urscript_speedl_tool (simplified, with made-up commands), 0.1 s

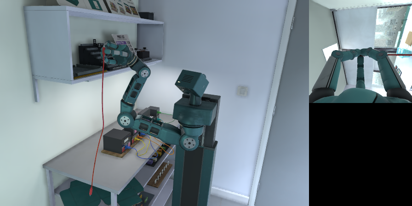R -202 79 933, -54 -18 -82, 38 82 -43, 4, tips 0 -7 149, 6 4 150, -14 8 152. Base. Camera 1671, 1 30 95, 100 -4 0

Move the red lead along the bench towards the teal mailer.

speedl(in_tool([0.176, -0.115, -0.117, -0.06, 0.35, 0.18]), a=5)
rq_move(255)
set_thumb([0.000, 0.000, 0.000])
set_index([0.000, 0.000, 0.000])
set_middle([0.000, 0.000, 0.000])
set_base([0.000, 0.000, 0.00])
